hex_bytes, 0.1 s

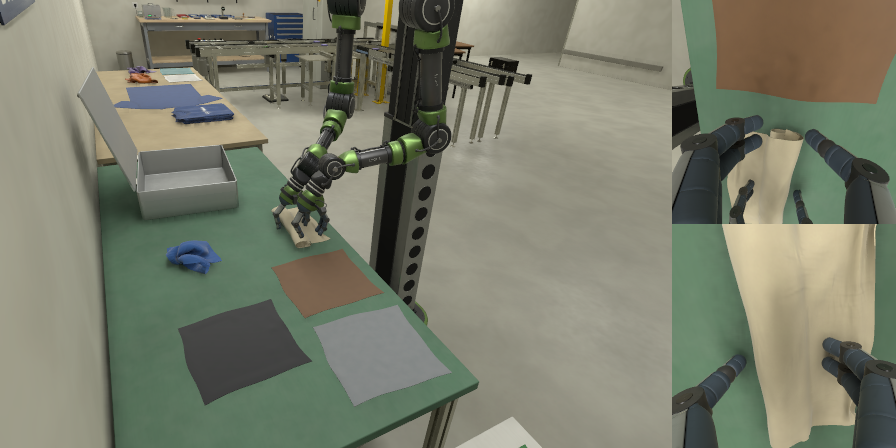R -129 797 1337, 0 100 0, 92 0 40, 83, tips 0 -51 146, 12 50 147, -12 49 147. L -53 734 1179, 0 100 0, -88 0 -47, 46, tips 0 32 145, 12 -31 147, -12 -31 146. Base. Camera 817, 2 51 86, 100 -4 0

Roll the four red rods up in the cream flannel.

7FE8048067E1805800564800800800800800800800800800800800800800800800A25800800800800800800800800800800800800
